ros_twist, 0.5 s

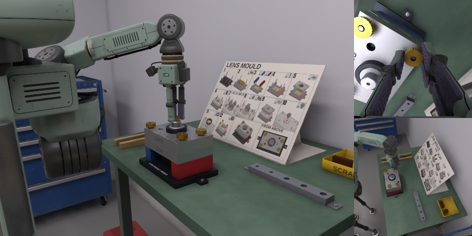R 557 94 987, 0 1 -100, 88 47 0, 26. Base. Camera 76 -605 1188, 56 79 -24, 81 -58 -4

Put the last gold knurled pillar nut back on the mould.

twist: {linear: {x: 0.000, y: -0.001, z: -0.001}, angular: {x: -0.01, y: 0.01, z: -2.23}}
gripper: {position: 0.018}
cmd_vel: {linear: {x: 0.000, y: 0.000}, angular: {z: 0.000}}
